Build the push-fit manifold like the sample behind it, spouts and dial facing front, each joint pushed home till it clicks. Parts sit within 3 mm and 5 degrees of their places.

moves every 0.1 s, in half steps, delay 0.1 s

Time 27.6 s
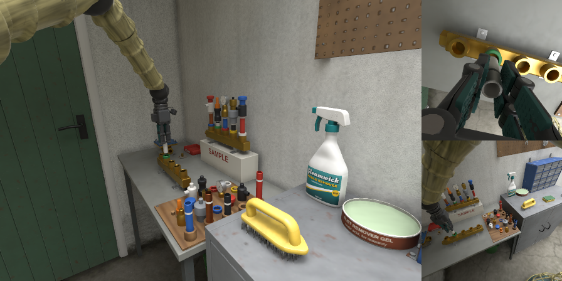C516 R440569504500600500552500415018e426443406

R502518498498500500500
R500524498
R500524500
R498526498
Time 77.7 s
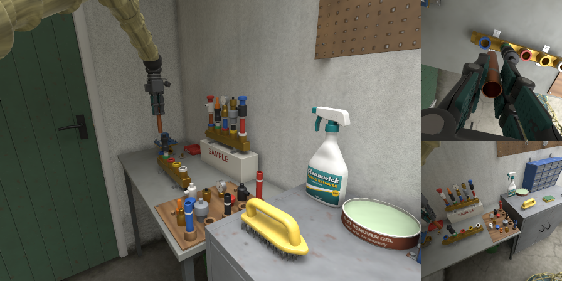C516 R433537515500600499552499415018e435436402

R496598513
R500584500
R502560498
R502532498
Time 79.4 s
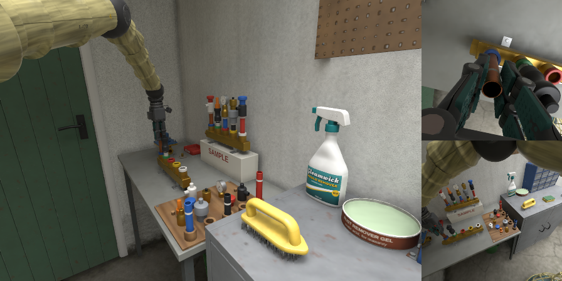C516 R431569518500600500552500415018e434457410

R500542500
R500540498
hold
hold
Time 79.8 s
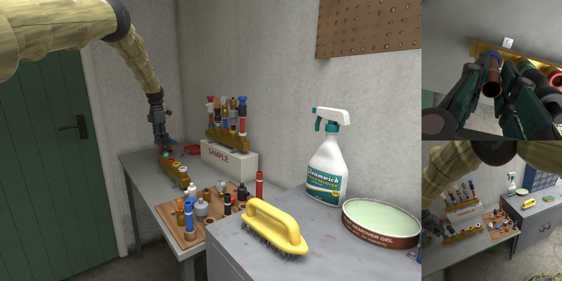C516 R431571518500600501553501415018e434460411

R500518498
R500500498
R500496498
hold
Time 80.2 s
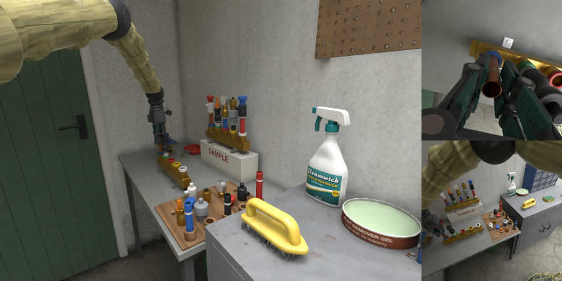C516 R431571518500600501552501415018e434458411

hold
R500496500498500500511
hold
hold
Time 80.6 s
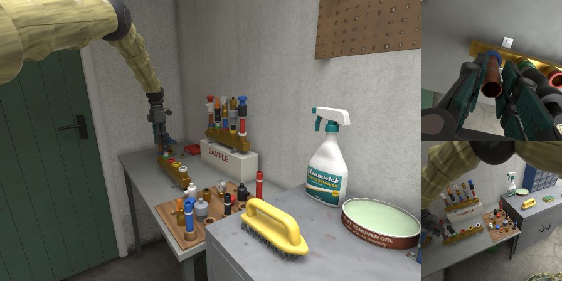C516 R432571518500600500553500415029e434458411

hold
R500486498e506492499
R500462500e505478493
R505434489e504450483
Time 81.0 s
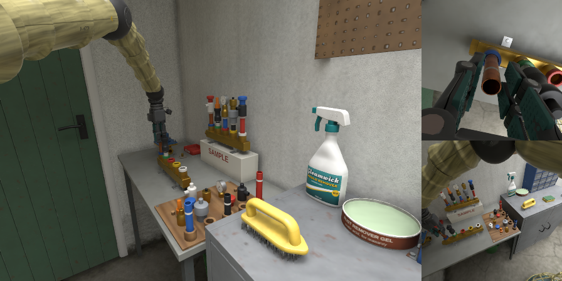C516 R431570518500600500553500415030e434458411

R510416470e506420469
R519422445e515400458
R529452417e522398451
R535484402e528408450
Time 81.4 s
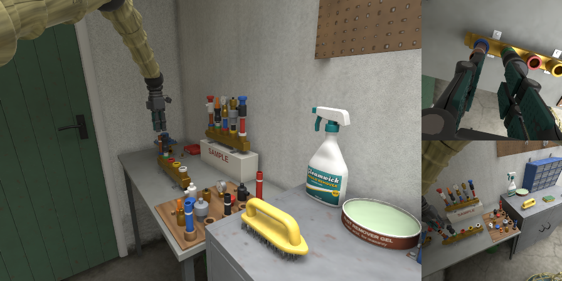C516 R435554509500600501552500415030e436442404

R539504396e528420452
R538514394e528432454
R536516394e528440456
R536514394498502500505e529446458
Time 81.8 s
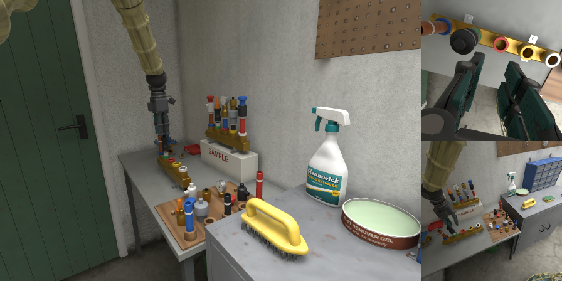C516 R443554487500600501553501415030e442424394

R538516394e527450458
R539516396e527458458
R539516396e527460460
R538514394e527462460
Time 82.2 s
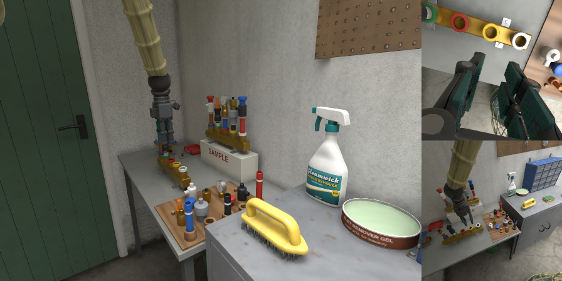C516 R451558464500600501552501415030e448412384

R537514396e527466462
R536516394e529470462
R537516396e527472464
R537516396e527474464
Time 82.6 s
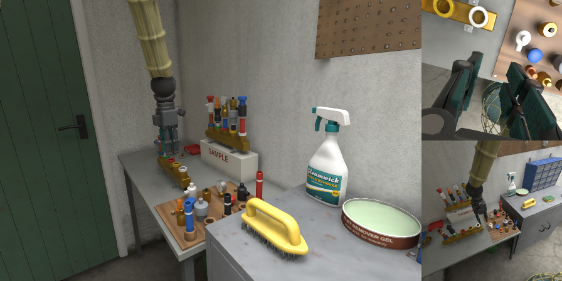C516 R460561441500600501552501415035e454405376

R537516396e527478464
R539514396e527480464
R537514396e528482468
R537514396e528484468
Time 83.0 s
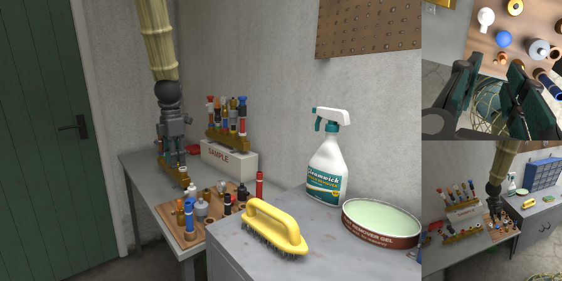C516 R468565419500600501552501415035e461400368

R536516394e528486470
R537520396e531492474
R535524400e532498482
R531530415
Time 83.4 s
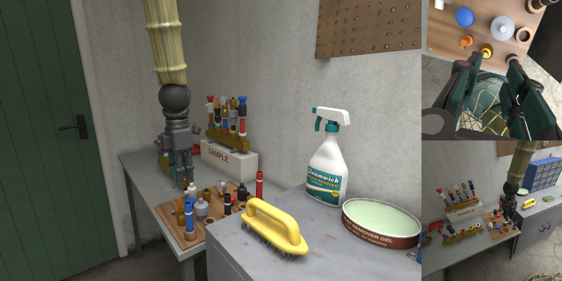C516 R476569396500600501552501414035e468397361

R522536437
R513530464
R504514487
hold
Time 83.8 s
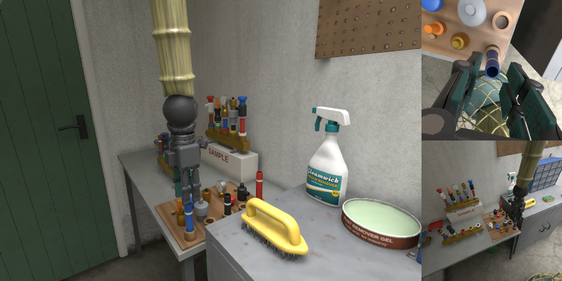C516 R481575385500600500552500415035e474400361

hold
hold
R498514500
R498528500
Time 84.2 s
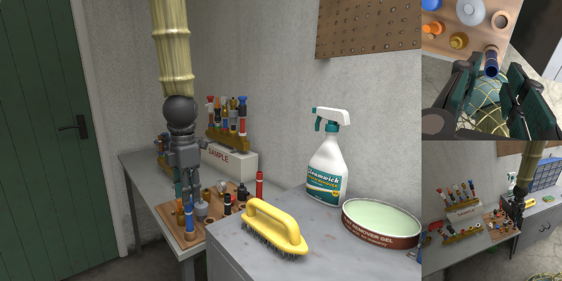C516 R481576385500600500552500415035e474400362

R498540500
R498544500
R500538498
R500528498
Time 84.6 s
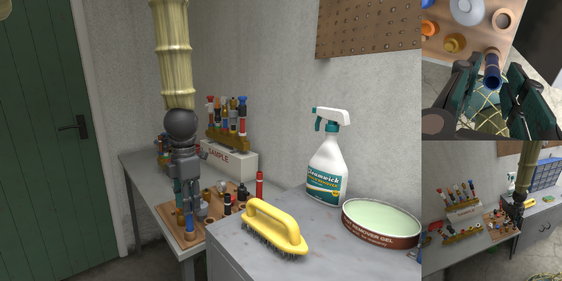C516 R480584385500600500552500414035e474407369

R498514498
R498504500
hold
R500500500500498500466
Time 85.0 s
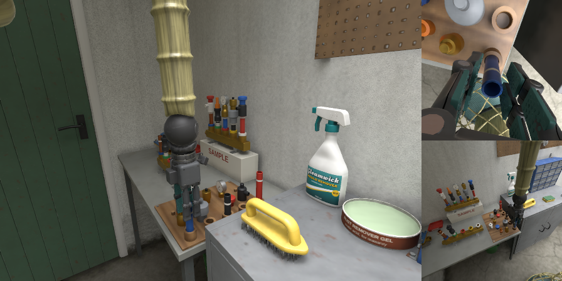C516 R480587384500600500552500414035e475410372

hold
hold
hold
hold
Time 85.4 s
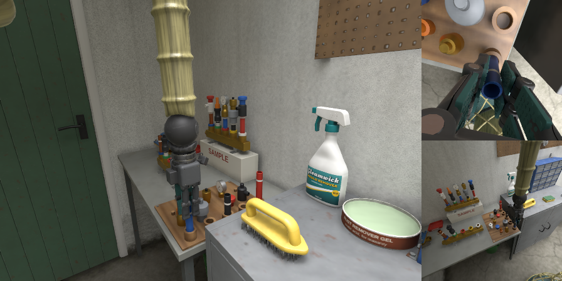C516 R480587384500600500553500415018e475410372

hold
R500476500
R498448502
R497422506
R494408515
